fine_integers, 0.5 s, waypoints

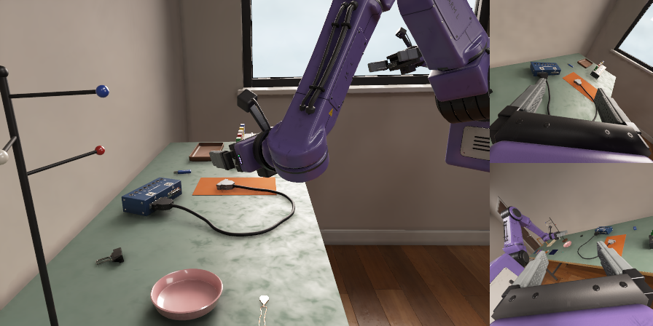R 407 -74 349, 12 99 -7, 94 -14 -32, 94. L 361 551 212, 93 -28 -22, -24 -95 22, 94. Camera -155 999 392, 71 -64 -29, -67 -74 -2
40655,-7421,34906,-14811,-9263,-10272,9400,36145,55113,21180,22320,-818,17218,9400

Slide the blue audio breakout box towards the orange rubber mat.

40645,-7426,34916,-14800,-9266,-10266,9400,56515,55737,13526,26960,778,15078,9400
